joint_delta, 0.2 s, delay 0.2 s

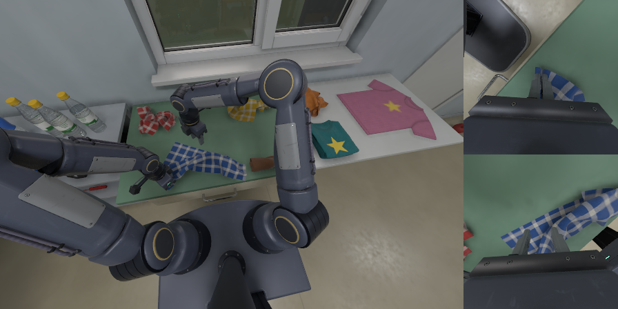R joints -20 54 25 81 -39 68 -69, 464 68 862, -1 0 -100, -78 -62 1, 42. L joints 3 22 1 136 -47 29 -10, 306 219 782, 0 0 -100, 77 64 1, 2. Torso joints 435. Base. Head -10 60. Camera 38 -11 1432, 49 -9 -87, -18 -98 0

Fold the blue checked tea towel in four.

R461611515353473540369500 L501500501500502500499498 B500500500
